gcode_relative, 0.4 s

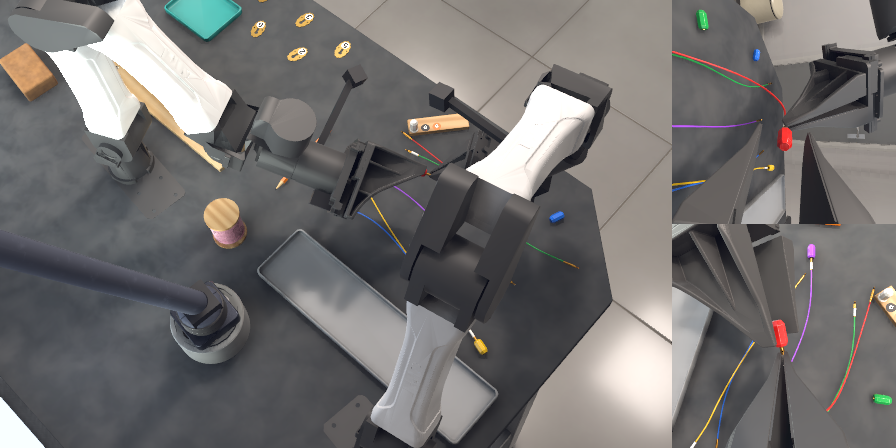R 341 -77 121, -33 48 -81, 84 55 -2, 2. L 324 -49 121, 52 -78 -34, -16 -47 87, 36. Camera -44 -473 1073, 22 40 -89, 77 -64 -9

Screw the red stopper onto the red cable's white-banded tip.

T1 G91 G1 X0.0 Y0.0 Z0.0 A0.0 B0.0 C0.0 S0.0
T2 G91 G1 X-0.6 Y-1.6 Z-0.5 A-20.6 B35.3 C8.0 S35.8
